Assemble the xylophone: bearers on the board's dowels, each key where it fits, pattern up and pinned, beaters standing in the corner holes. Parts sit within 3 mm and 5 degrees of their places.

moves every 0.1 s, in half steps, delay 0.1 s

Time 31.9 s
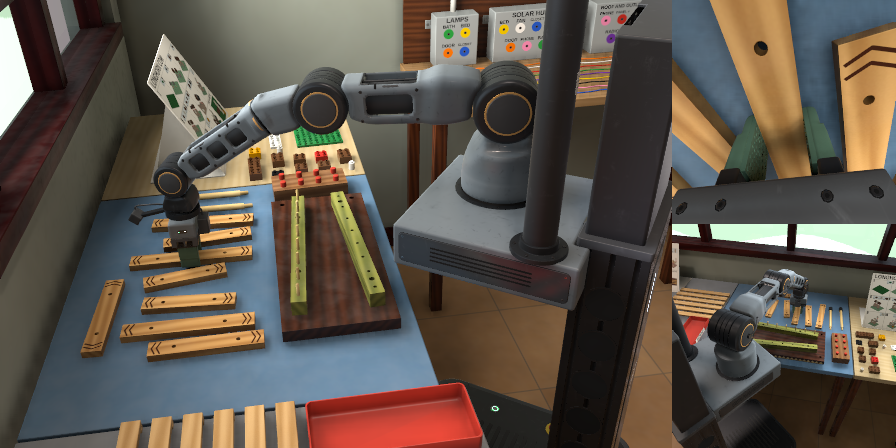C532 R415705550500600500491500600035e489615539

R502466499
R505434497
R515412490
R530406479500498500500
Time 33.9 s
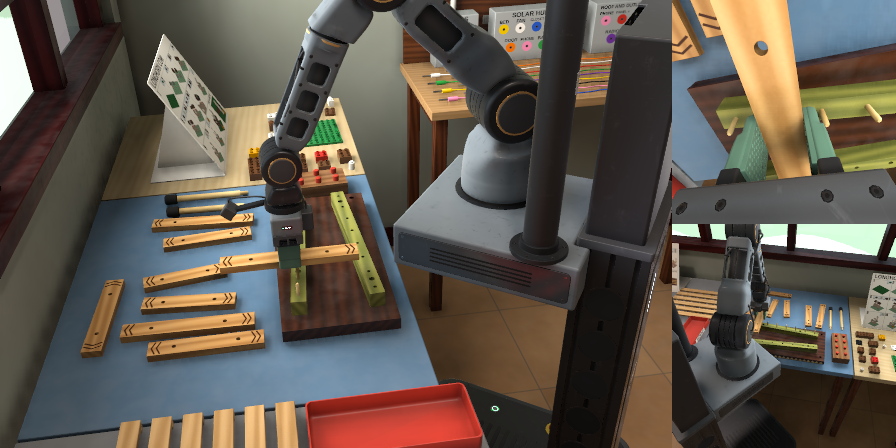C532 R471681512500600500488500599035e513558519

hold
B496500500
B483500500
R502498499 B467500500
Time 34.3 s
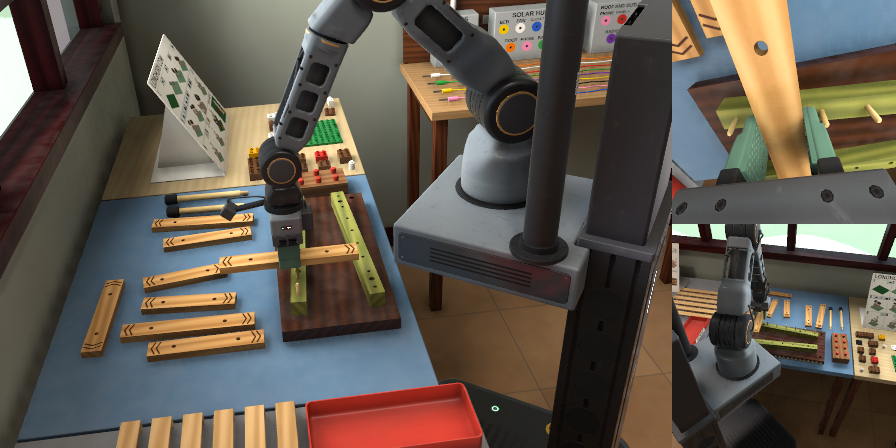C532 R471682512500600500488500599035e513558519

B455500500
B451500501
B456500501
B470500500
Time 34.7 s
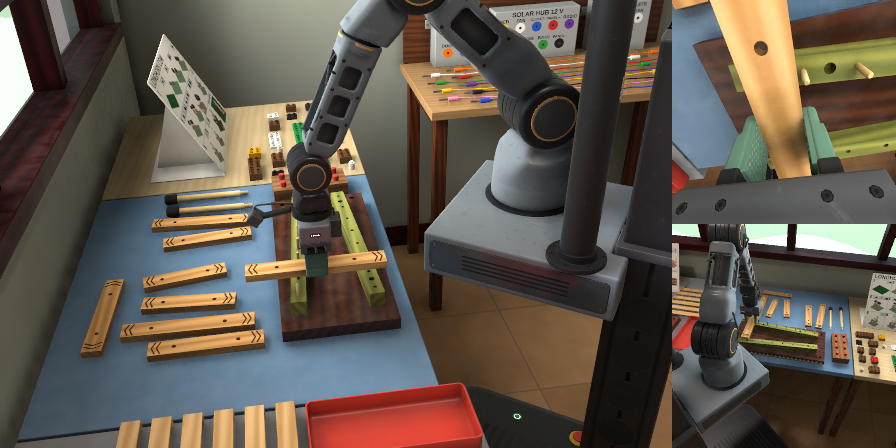C532 R485681504500600500488500599035e528558511

B487500500
hold
hold
hold
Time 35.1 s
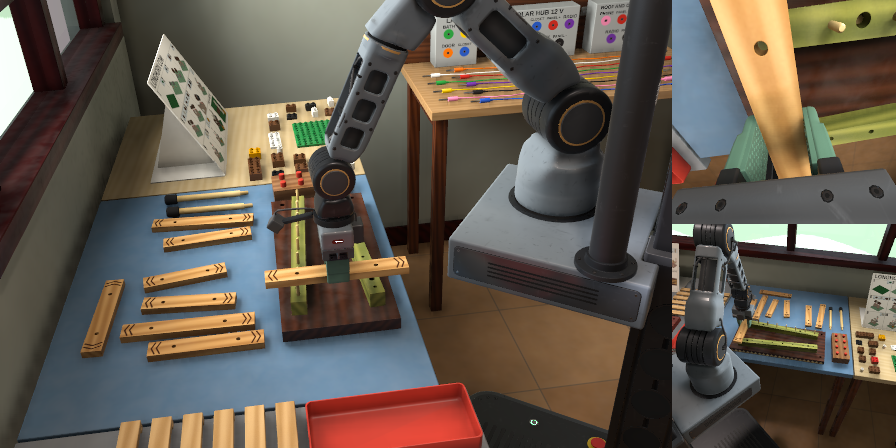C532 R492681500500600500488500599035e534558507

hold
hold
hold
R500504500
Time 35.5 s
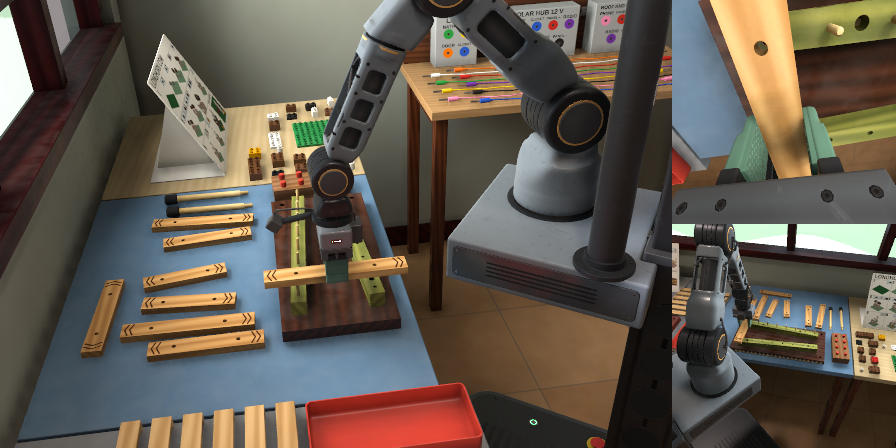C532 R492681500500600500488500599035e534558507

R500508500
R500514500
R500516500
R500522500
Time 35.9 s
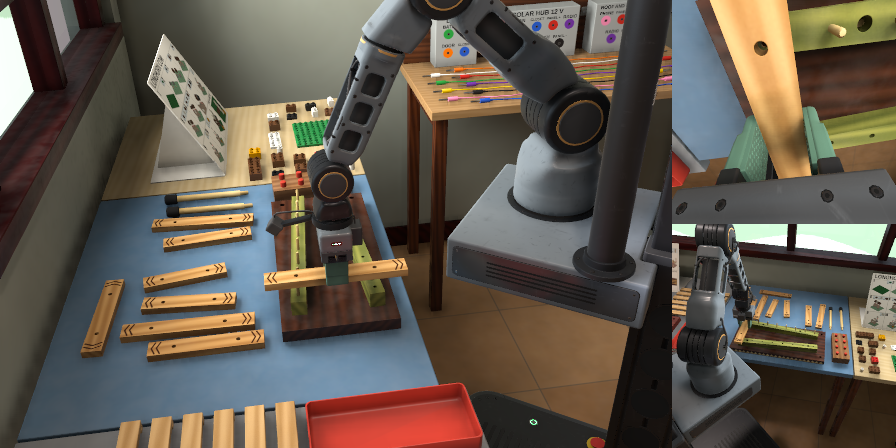C532 R492683500500600500488500599035e533559507

R500528500
R500528500
R500524500
R499512502
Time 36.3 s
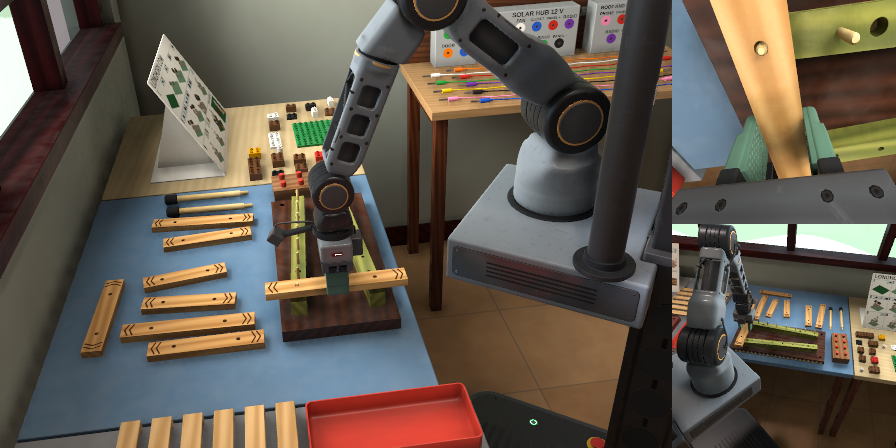C532 R492688500500600500488500599035e530562506

R499504502
hold
R500502500
R500502500500500500511
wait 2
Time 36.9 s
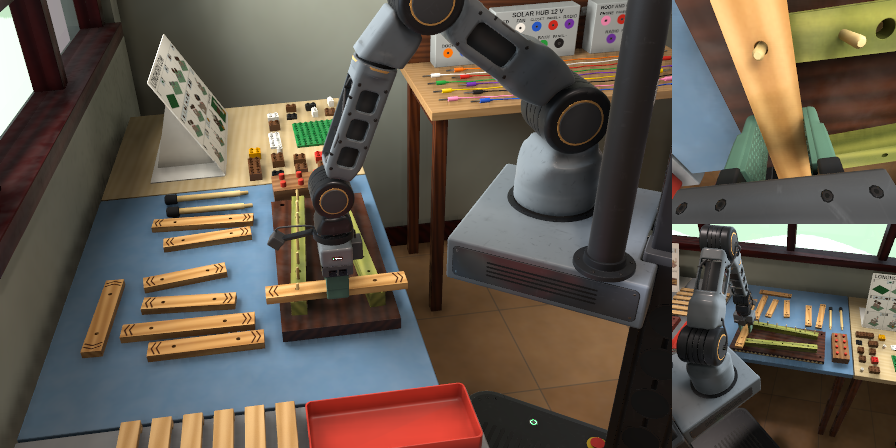C532 R492690500500600500488500599035e529564506

hold
R500496500
R500474500
R494452500
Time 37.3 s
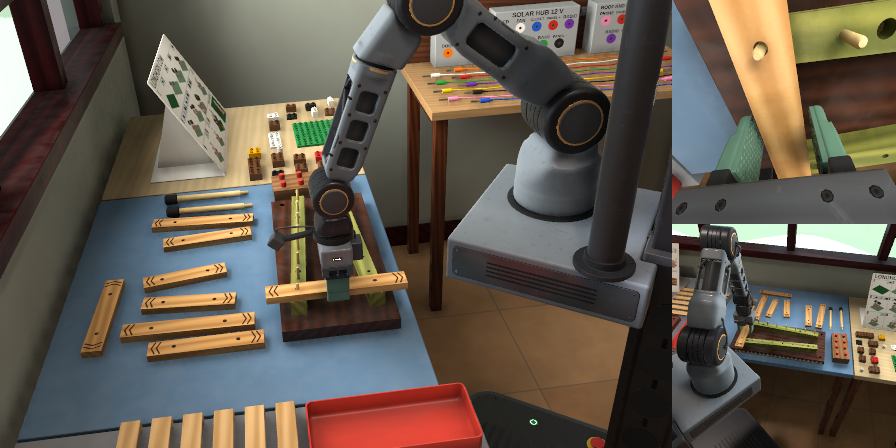C532 R492690500500600500488500599046e529564506

R460452495
R421466493
R395486490501502498500
R389498490
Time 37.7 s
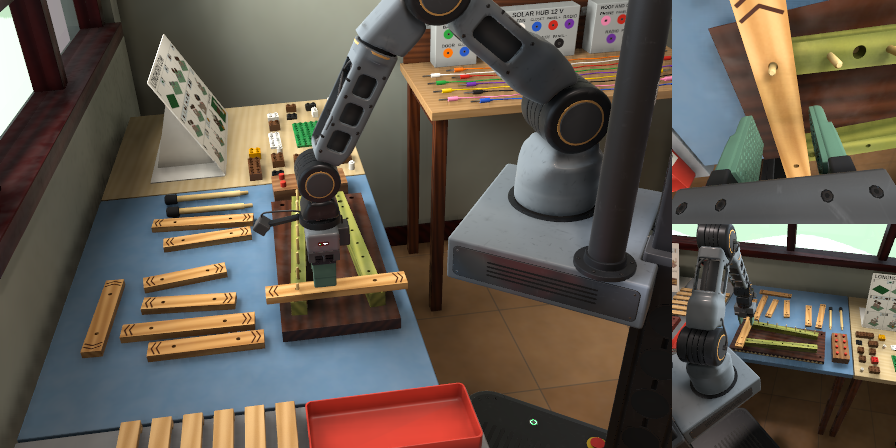C532 R484681499500600500488500599046e531561507

R389508490500502500500
R387512490
R387518490
R389526489499502502500
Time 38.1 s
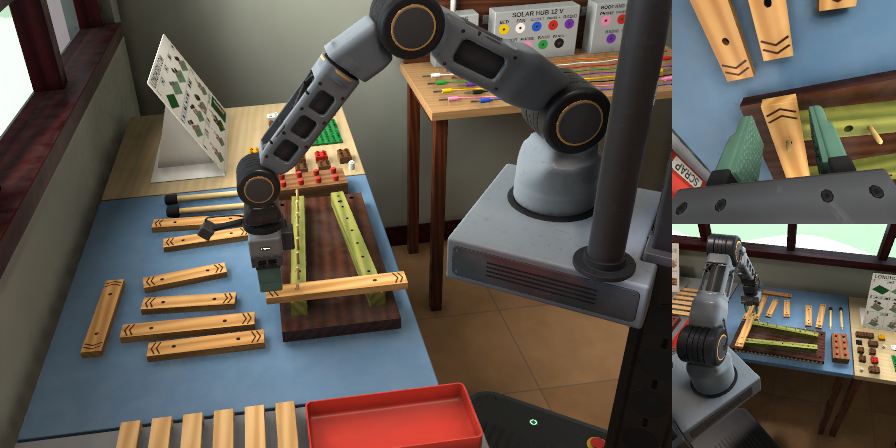C532 R463682497501600500489500599046e521574506

R401538490
R411548490
R435554495
R461556498
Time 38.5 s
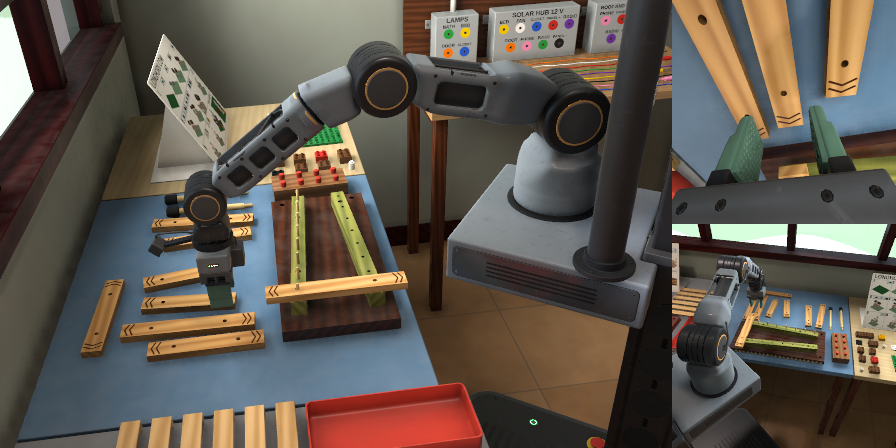C532 R439689495501600500490500600046e512598505

R482540499
R494520498
hold
hold
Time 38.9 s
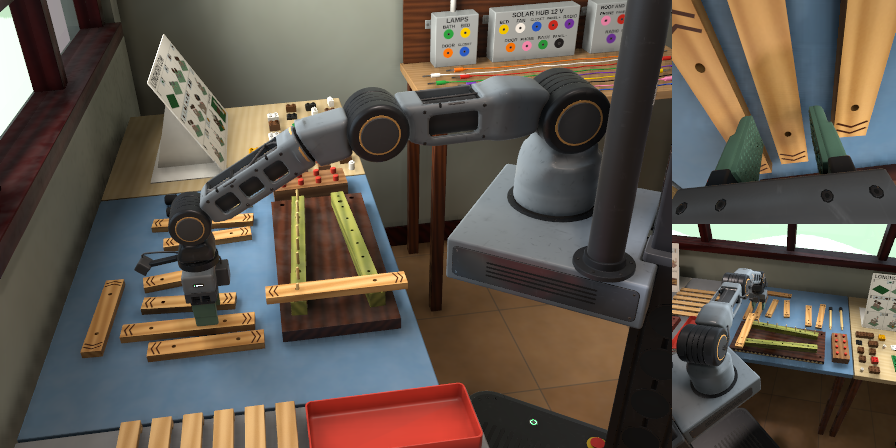C532 R434698494500600500490500600046e510612505

R500516500500502500500
R500532500
R500536500
R498526499
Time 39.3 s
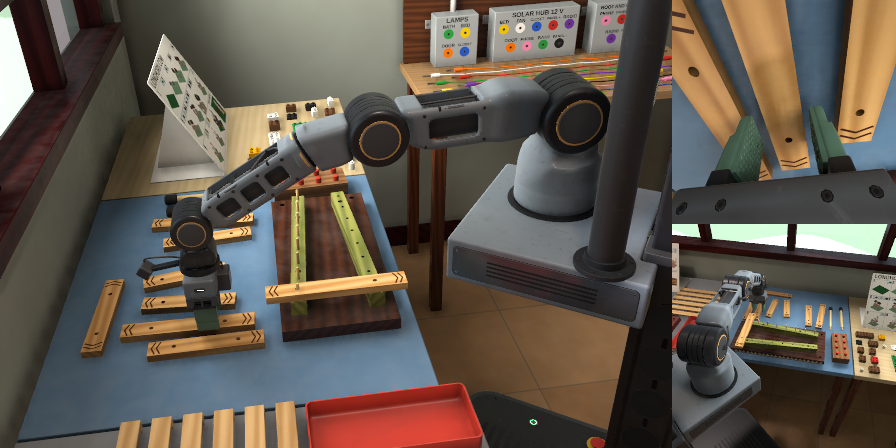C532 R434701494500600500491500600046e510616505

R500514500
R500506500
hold
hold
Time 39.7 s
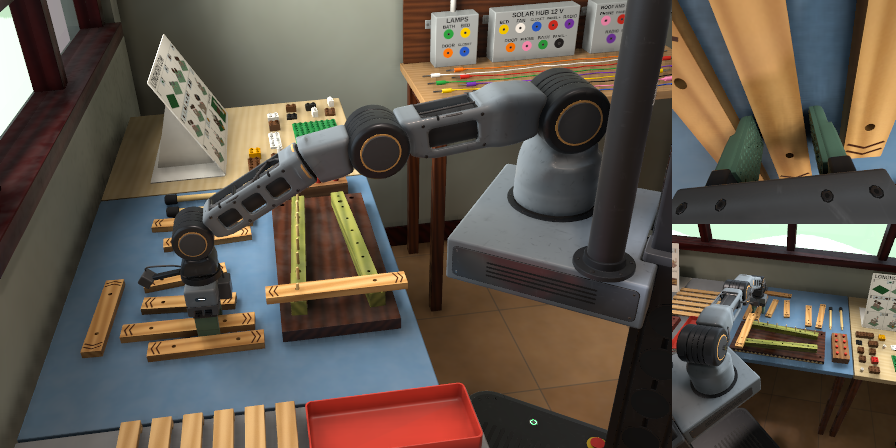C532 R434705494500600500491500600046e510620505

R500500500500500500460
R500500500500500500460
R500500500500500500460
hold
R500498500500500500460
R500498500500500500464
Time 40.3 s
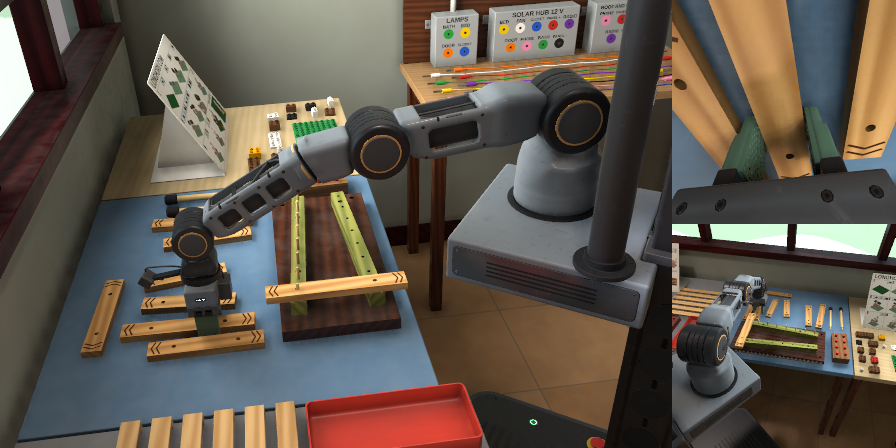C532 R434705494500600500491500600036e510620505

hold
R500492500
R500480500
R504448501
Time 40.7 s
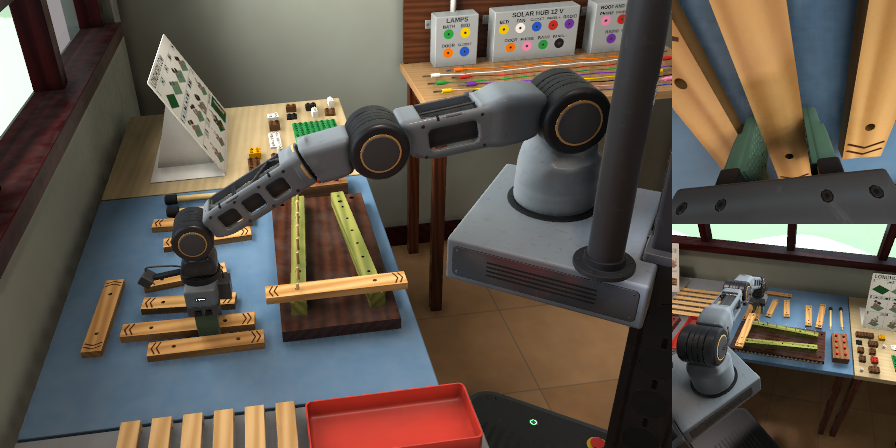C532 R434705494500600500491500600035e510620505

R510418503
R525398507
R544402514
R567416520
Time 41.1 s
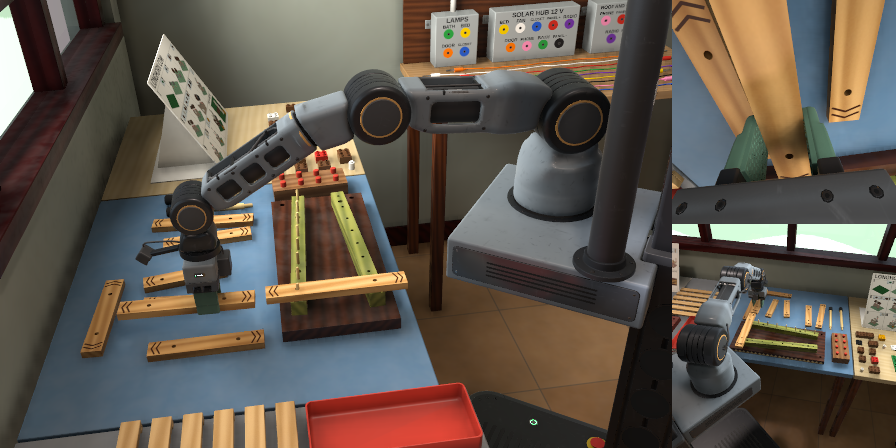C532 R435692495500600500491500600035e511601505

R586438525501498498500
R602464530
R608484531
R611496532
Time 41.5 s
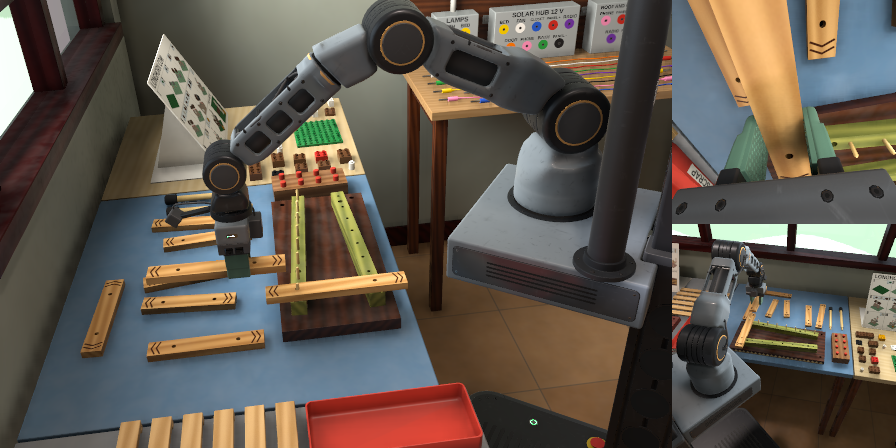C532 R450677499500600500490500600035e520575508

R609502532500498500500
R609506532
R609508532
R609512532
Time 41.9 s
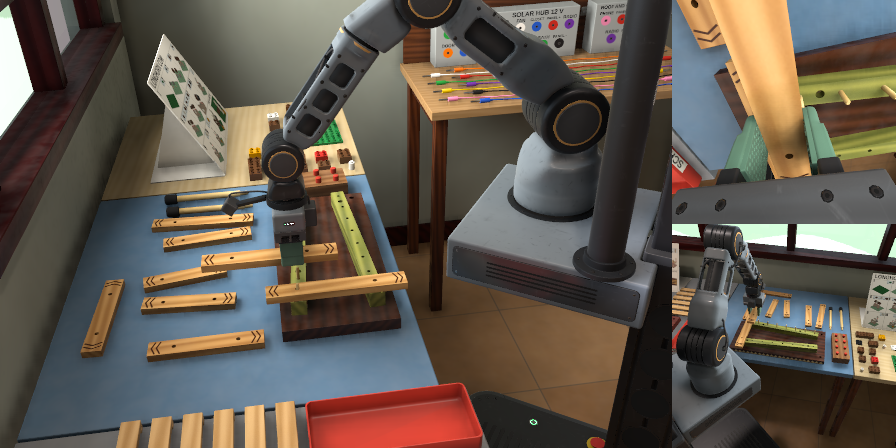C532 R475676506500600500489500599035e531561511

R604516530501498498500
R582524524
R557526518
R529518508
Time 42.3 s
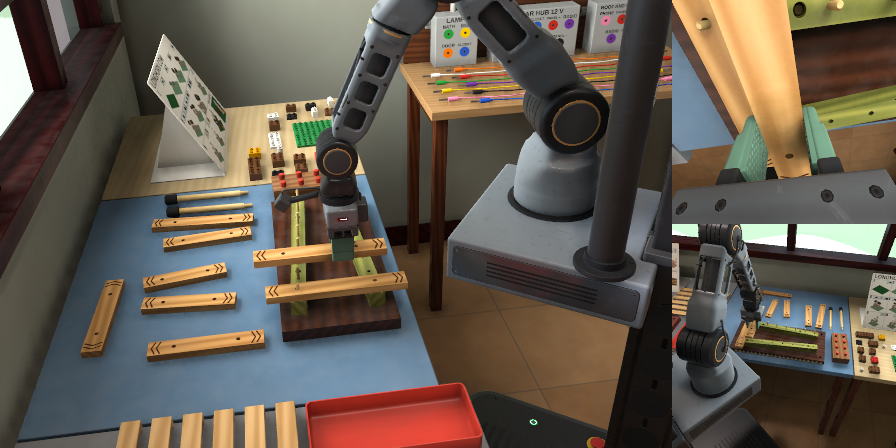C532 R496679512500600500488500599035e538554514

R510508503
hold
hold
hold
